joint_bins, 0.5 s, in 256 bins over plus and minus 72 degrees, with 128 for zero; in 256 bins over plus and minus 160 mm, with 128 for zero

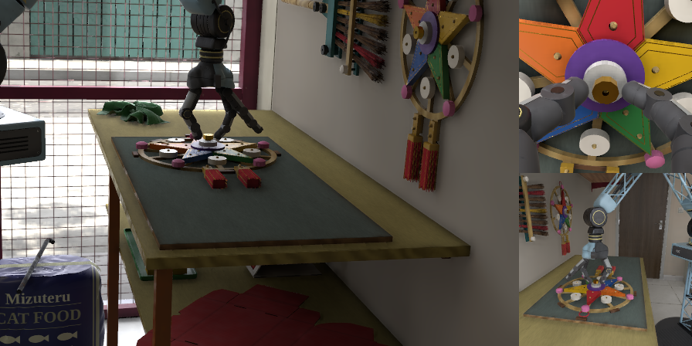R joints 0 36 6 102 -5 42 32, 730 47 74, 0 0 -100, 92 -40 0, 31, tips 0 -28 176, 30 124 157, 0 26 178, -30 123 159. Torso joints 468. Base. Camera -670 -1577 517, 68 69 -25, 72 -69 5

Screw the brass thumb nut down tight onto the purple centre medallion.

145 131 151 127 108 132 52 51 128 128 128 128 128 128 128 128 128 128 128 128 128 128 128 128
